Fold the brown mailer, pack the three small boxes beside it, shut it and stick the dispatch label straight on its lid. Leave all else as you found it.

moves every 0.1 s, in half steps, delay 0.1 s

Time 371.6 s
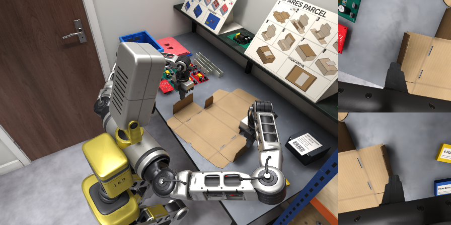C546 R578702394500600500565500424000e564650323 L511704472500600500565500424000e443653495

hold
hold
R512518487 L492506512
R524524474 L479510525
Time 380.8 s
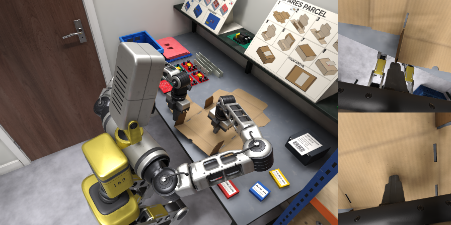C546 R550719427491599511565514425000e565654351 L502702435489599490565500424000e456648489

L544496539
L544504539
L544512537
L540518534
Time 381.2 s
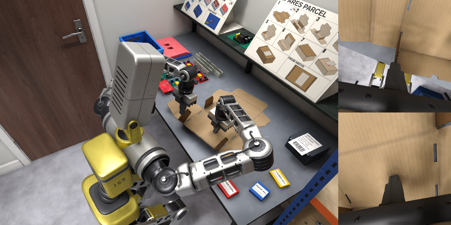C546 R550719427491599511565514425000e565653351 L511699442489599490565500424000e458648489

L538520533
L535520530
L523514521
L507506508e499494498
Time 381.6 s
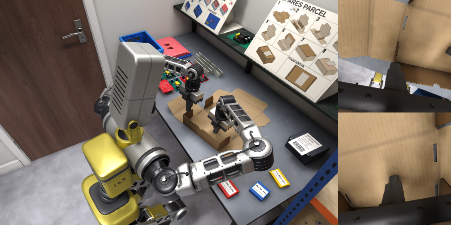C546 R550719427491599511565514425000e565653351 L518702448489599490565500424000e461651488

L488492490
L474482476
L467482470
L465486468
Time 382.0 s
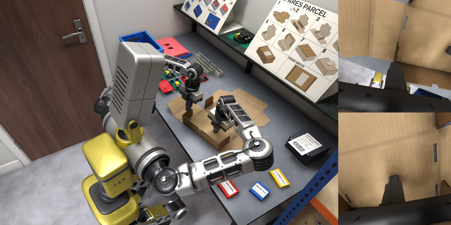C546 R550719427491599511565514425000e565653351 L516701447489599491565500424000e460649488

L462494467
R500514500 L463496469
R509482501497500499500 L471488474
R525450504498500494500 L487476481500498500500
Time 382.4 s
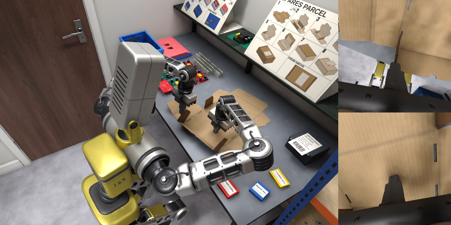C546 R550719427491599511565514425000e565653351 L508699440490599491565500424000e457647489

R559442508498500484500 L530480482499498492500
R588464512495500476500 L575494483499500485500e538492477
R600484527497502475500e489486528 L593520493499500485500e548504475
R596494541503502480500e490496536 L591536504500500487500e544518481
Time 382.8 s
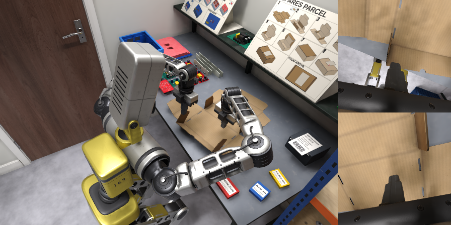C546 R561709429502600508566505425000e564649352 L514695436495599490566496425000e460645486

R592496553508500482500 L583548512498500488500
R589502556510500486500 L580558513498500488500
R585504551510500488500 L571570512500500487500
R580504536510500488500 L557572509500498487500
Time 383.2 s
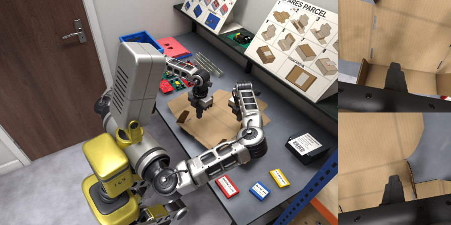C546 R582709439514598512565500424000e561651361 L532704437503599489565490425000e470651483

R564504500507500491500 L531548503
R545504471 L511518500
R523502470 L502502499
hold
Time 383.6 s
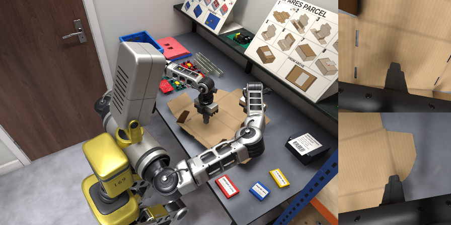C546 R595709440520597516565500424000e562654362 L540714438509599489565486425000e473656482

R500500500
hold
hold
hold
R494500496 L500516500
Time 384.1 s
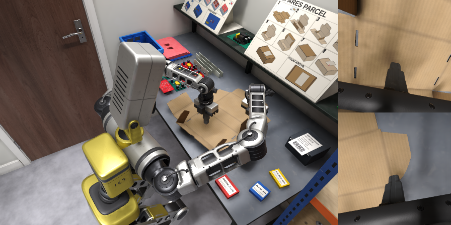C546 R596709438520597517565500424000e563654361 L540714438509599489565486425000e473656482

R489498489 L502530499
R486498484 L502532499
R481498484 L500526500
R484492485 L500520500
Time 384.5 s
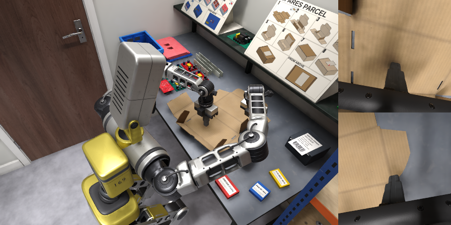C546 R594709436520597517565500424000e563653358 L540719438509599489565486425000e474658482

R488484490
R485480489
R482476485
R475474479
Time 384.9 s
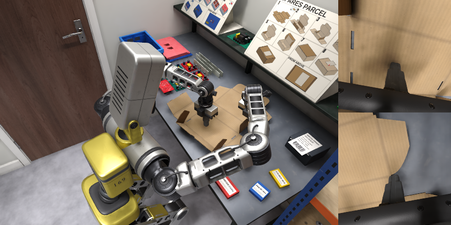C546 R591706434520596517565500424000e564651354 L540719438509599489565486425000e474659482

R471474474e497476469
R465480470e496474467
R462486467e499482462
R457494465
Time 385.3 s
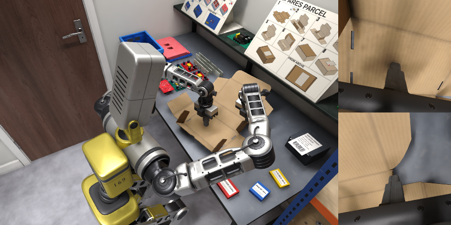C546 R585701429521596517565500424000e563646348 L540719438509599489565486425000e474659482

R456502463
R460510466
R465516468
R465520470
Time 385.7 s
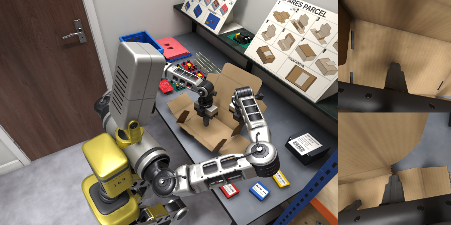C546 R577700421521596518565500424000e563645340 L540719438509599489565486425000e474659482

R468522471
R480514482499500503500
R493508492 L498512501502502499500
L490480502511500496500
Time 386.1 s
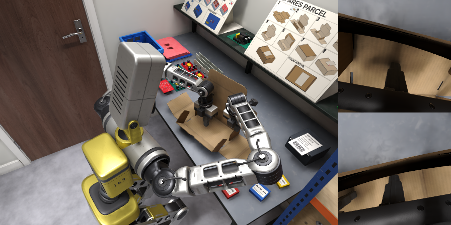C546 R571703416520596517565500424000e564645335 L540719438509599489565486425000e474659482

L477442502520498490530e482444496
R500504500 L468418499526498484500e470426494
L463422499528498483500e467430493
L459434498528498483500e467436491
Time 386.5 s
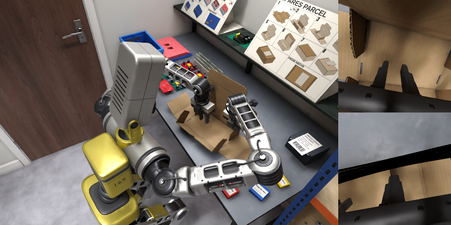C546 R570703416520596517565500424000e564645334 L536709438517599502565491424030e470649481

L452440499528498483500e465442492
L446450503527498481500
L440460510526498479500
L428474518525498480500
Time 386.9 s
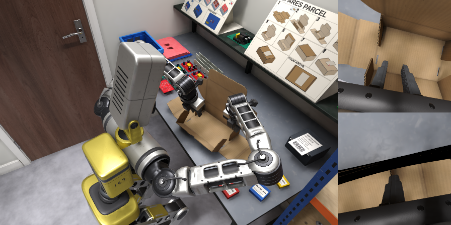C546 R570703416520596517565500424000e564645334 L526696438530593523565498424030e462637480

L424488524519500482500
L449498519510500488500
hold
L500502500
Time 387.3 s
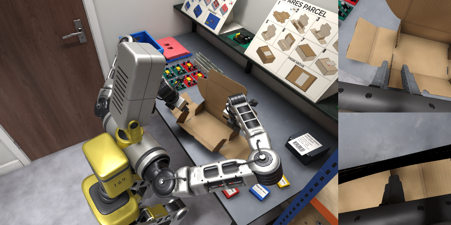C546 R570703416520596517565500424000e564645334 L512692443542584535565499424030e450632483

hold
L503508501
L510544509
L518584515e533532509
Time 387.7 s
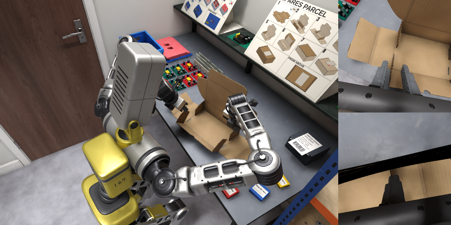C546 R570703416520596517565500424000e564645335 L512692443542584535565500424030e451632483

L523604517e543542507
L523598517
L524568519
L525534523
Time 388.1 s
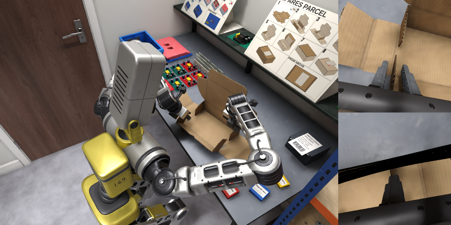C546 R570703416520597517565500424000e564645334 L516712446541584536565500424030e459641485

L531508527
L535498530
L535500532
L535504532
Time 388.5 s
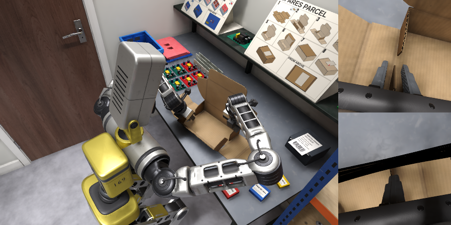C546 R570703416520596517565500424000e564645335 L523715451541584535565500424030e459644486

L535512532
L532516529
L520514518
hold
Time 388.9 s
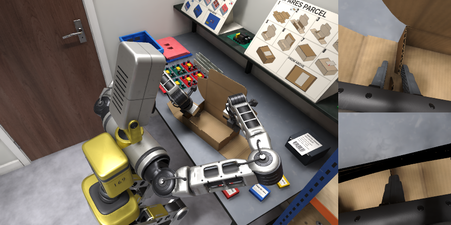C546 R570703416520596517565500424000e564645335 L530717458541584535565500424030e460647487

hold
L501504502502500499470
hold
L500504500500500500500
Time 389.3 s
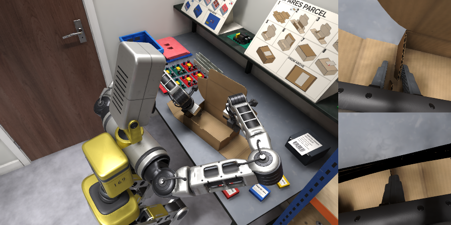C546 R570703416520596517565500424000e564645335 L531717459541584536566500424028e460647487

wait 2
L500512500
R501500497 L500518500
R509472484498498507500
R520446467496498512500
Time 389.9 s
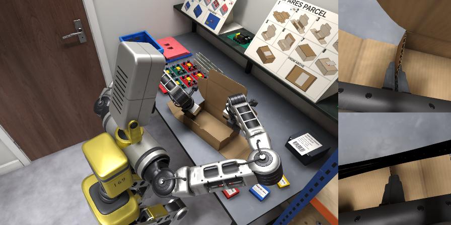C546 R570703415520597517565500424000e564645334 L531717459541584536566500425002e460647487

R532458443499498520500
R541490427503498525500e498522430
R548508418504498528500
R546508419503498526500
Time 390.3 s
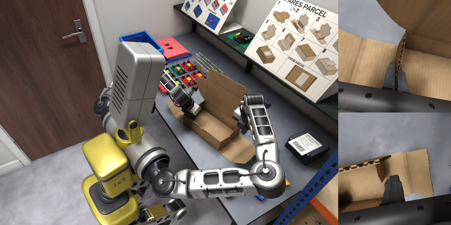C546 R576695404506598517566509425000e563647323 L531717459541584536566500425002e460648487

R548510418503498526500
R546514423505498526500
R538540441509498524500
R525568463514498520500
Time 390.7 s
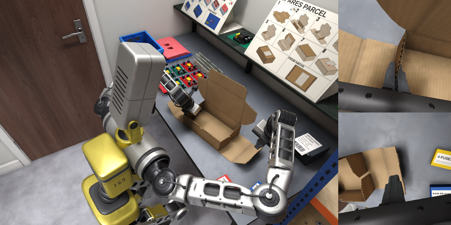C546 R586697386486597521564525427000e562655311 L531717459541584536566500425002e460648487

R507586491515500518500e499536479
R491586510514500514500e500528489
R490556512
R498520505503502501500
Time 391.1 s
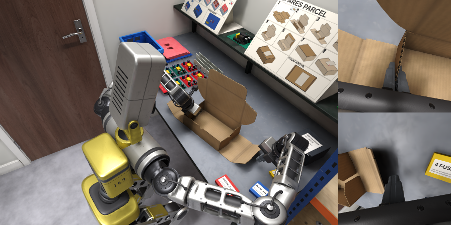C546 R588714383473591531560541431000e562663306 L531717459541584536566500425002e460648487

hold
R501500502500500500500
R500500504
R485498518
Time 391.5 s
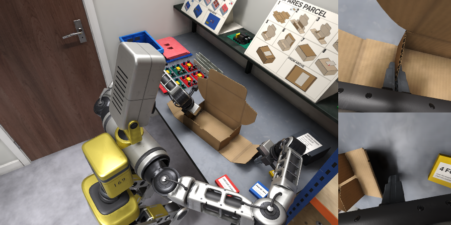C546 R587716383473591532559542431000e562664306 L531717459541584536566500425002e460648487

R472494534
R464476541
R467458542501500502500
R470452539504500505500
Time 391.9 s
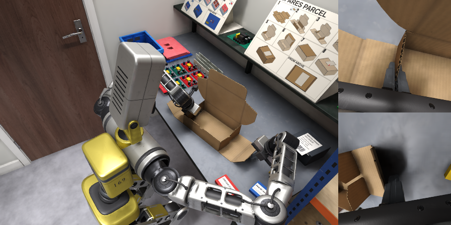C546 R582714389473591532559542431000e563663308 L531717459541584536566500425002e460648487

R472454534509500507500
R473460531512500510500
R475468531513500512530
R475482531513500512500
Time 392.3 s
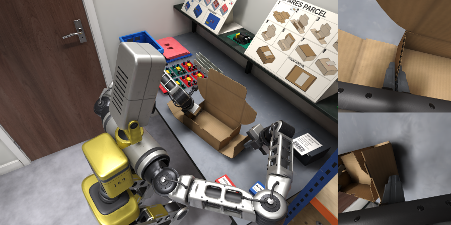C546 R576704396469587537557549434000e563660311 L531717459542584535566499425002e460648488

R474494533511500511540e503500507
R472504534507500506500e502492512
R471508536503500501505e504492518
R472510534
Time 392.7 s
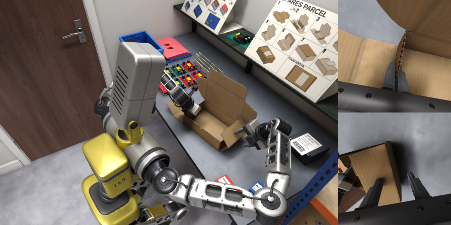C546 R570701403463582544554557438056e564660312 L531717459541584536566500425002e460648487

R473512536499500498500
R474510538495502487500
R474510540494506472500
R484516532494508466500
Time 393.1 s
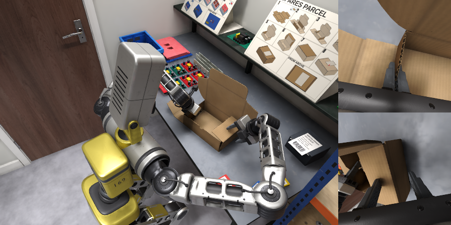C546 R564703411466584543555555437060e565658317 L531717459541584536566500425002e460648487

R493526522493506464496
R502530512493506464500
R505528507493508464495
R507528502491508465500
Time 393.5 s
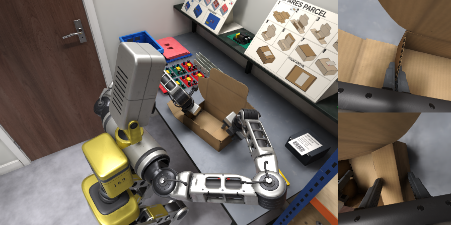C546 R562707416492591540564536432057e565653322 L531717459541584536566500425002e460648487

R508528499490508463492
R509526496492508462500e493470528
R511522496494506466489
R513514495498506467500
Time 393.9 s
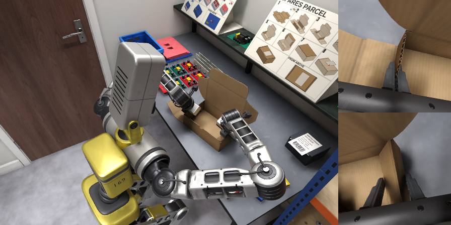C546 R563712415519592535566514427044e564648327 L531717459541584536566500425002e460648487

R512508498501506470490
R512506493501504480486
R512506493500502494490
R512506493500500500490 L500518500
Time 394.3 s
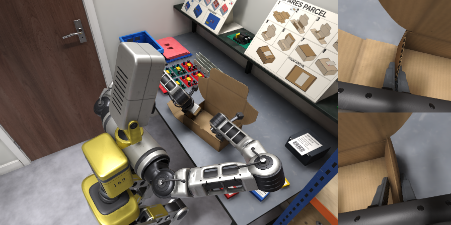C546 R564714414539586534565500424024e563645330 L531717459542584536566500425002e460648487

R512506493498500501490
hold
hold
R509504496498502501492
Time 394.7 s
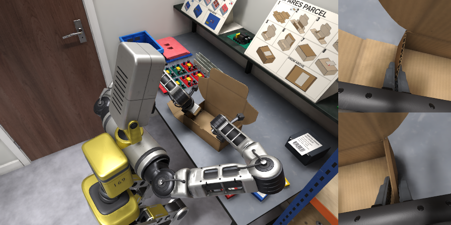C546 R565714414539586534566501425016e563645329 L531717459542584536566500425002e460648487

R509504496500502500493
R506504498
R506514498
R506526498
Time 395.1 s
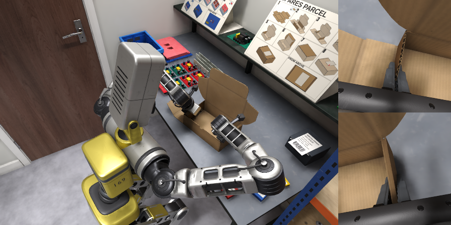C546 R566714413539585535566501424011e563646328 L531717459542584536566500425002e460648487

R506534500
R504540499
R504542499
R504548499
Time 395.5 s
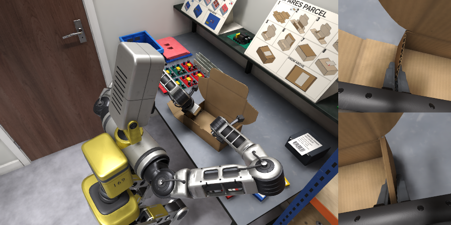C546 R566715413540584535565501424010e564647328 L531717459542584536566500425002e460648487

hold
R504544499497500503500
R504542500
hold
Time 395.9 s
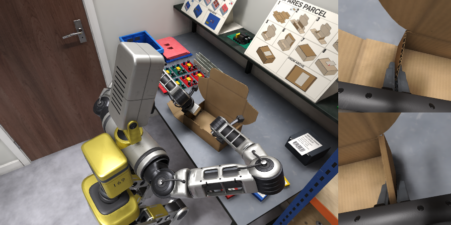C546 R566716413540585534565500424009e564647329 L531717459542583536566500425002e460648487

hold
R507538502499500498523
R510536498493500492500
R512534493486500486500
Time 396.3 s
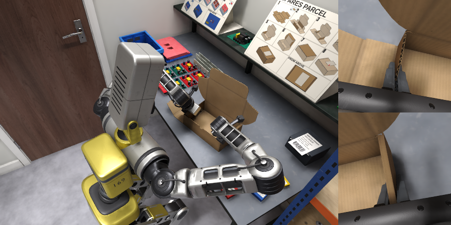C546 R566717413539586533565500424018e564647329 L531717459542583536566500425002e460648487

R513532495489500487500
R511530500497500493475
R507526506509502501500e505510496
R502520510515502507500
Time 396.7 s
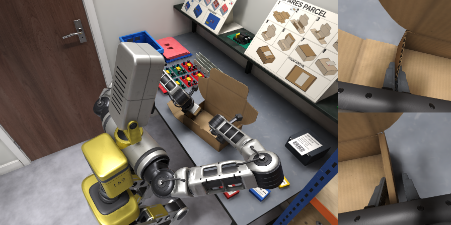C546 R566717412542587527566491425031e563645332 L531717459542583536566500425002e460648487

R507520506512502504500
hold
R508520504
R508520504502498495497
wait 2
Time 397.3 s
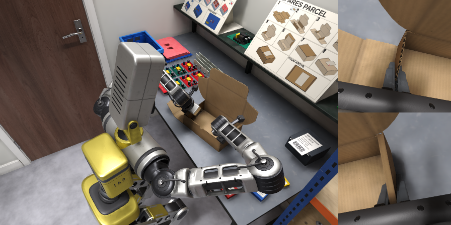C546 R565717413538587532565500424009e564646329 L531717459542583536566500425002e460648487

hold
hold
R508524504
R508534504
R506540504
R506540504503500497500
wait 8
R505540502503500497505
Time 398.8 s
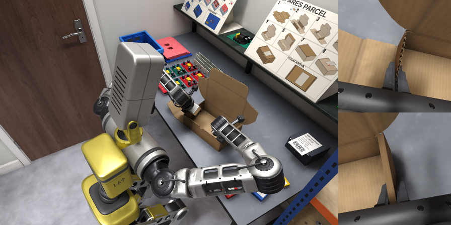C546 R565717413538587532565500424009e564646329 L531717459542583536566500425002e460648487

hold
hold
R507538502
hold
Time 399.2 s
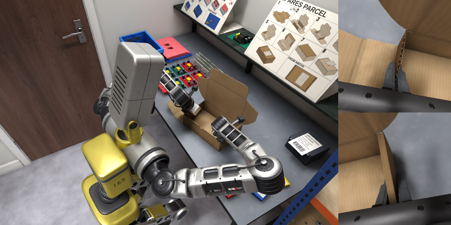C546 R565717413537587533565501424014e564647329 L531717459542583536566500425002e460648487

hold
R512532504508500486503
R515524507514500480500
R515522507517502477495
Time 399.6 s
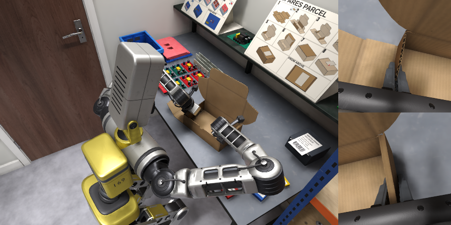C546 R566716413540585536566501425017e564647329 L531717459542583536566500425002e460648487

R515520507517502477500
R510524505511502483500
hold
hold
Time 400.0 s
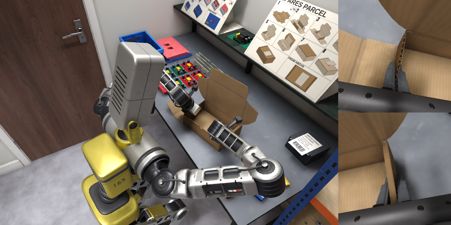C546 R567714414547578542566501425012e564647327 L531717459542583536566500425002e460648487

hold
R506534500504502492497 L503512501501502497500
L505504502504502494500
R506534500502502495506 L506504504
R504534500502500495507
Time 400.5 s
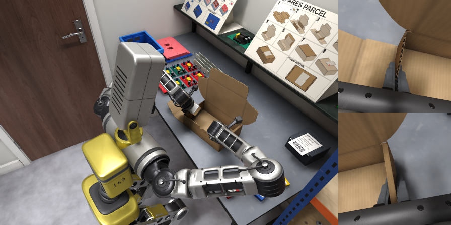C546 R567714414548577542565501424010e564648327 L531717459542583536566500424002e460648487

hold
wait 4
R504516499499500498500
R501502497497500503500
R501498497496500501500
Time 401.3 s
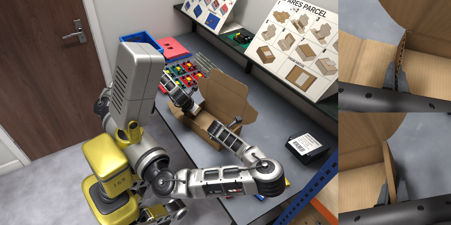C546 R567714414547578541565500424010e564647327 L531717459542583536565500424002e460648487

R502498499500500500500
L503504503
L503504503503500497500
R503502501
R503510501
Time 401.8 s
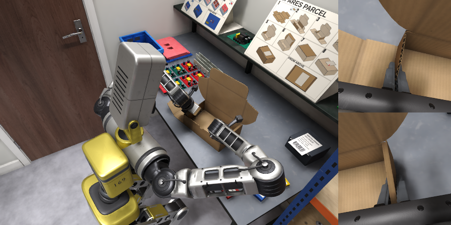C546 R567714414547579540565500424009e564647327 L531717459543582537565500424002e460647487

R501520502
R501530502e504508509
R500536500
R500536500
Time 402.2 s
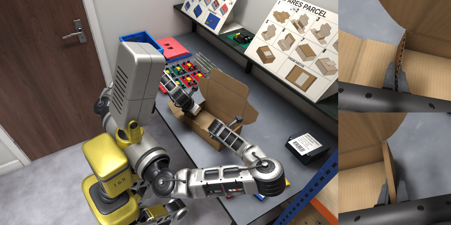C546 R567714414547579540565500424010e564647328 L531717459543583537565500424002e460648487

hold
hold
R502532499502500499524
hold
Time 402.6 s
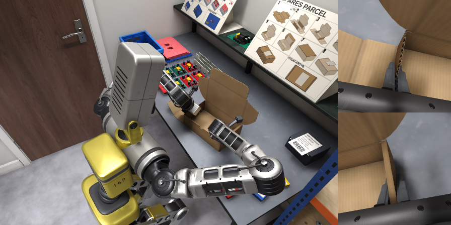C546 R567715414546580539565500424010e564647328 L531717459543583537565500424002e460648487

hold
hold
R504530499502500493500
R509530495492500484500
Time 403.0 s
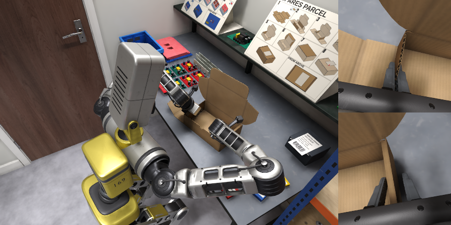C546 R567715414545580539565501424034e564647328 L531717459543583537565500424002e460648487

R511532489481500477500
R510530492486500480500
hold
R506530498
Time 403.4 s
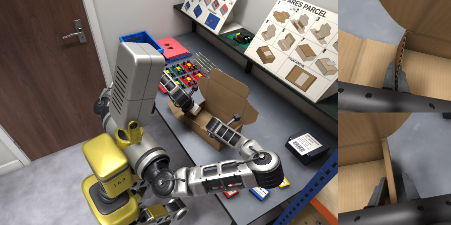C546 R568715413551580532565488425034e563644332 L531717459543583537565500424002e460648487

hold
hold
R499524503512502504482
R496516508522502513473
R498514507518502508500
